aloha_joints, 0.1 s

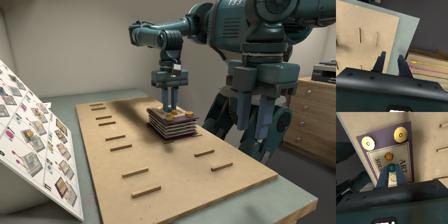R joints 82 5 -95 96 -99 86 3, 368 64 890, 1 0 -100, 100 -1 1, 19. L joints 98 85 -103 115 -91 85 -150, 365 400 943, 0 0 -100, 1 100 0, 34. Torso joints 396. Base. Camera 664 649 1097, -42 -85 -32, -90 45 -1
[1.713, 1.478, -1.791, 2.012, -1.588, 1.491, -2.614, 0.30, 1.426, 0.080, -1.656, 1.673, -1.731, 1.493, 0.045, 0.17, 0.396, 0.000, 0.000, 0.000]

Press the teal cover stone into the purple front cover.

[1.713, 1.475, -1.791, 2.007, -1.586, 1.492, -2.617, 0.30, 1.413, 0.076, -1.668, 1.659, -1.742, 1.480, 0.039, 0.08, 0.395, 0.000, 0.000, 0.000]
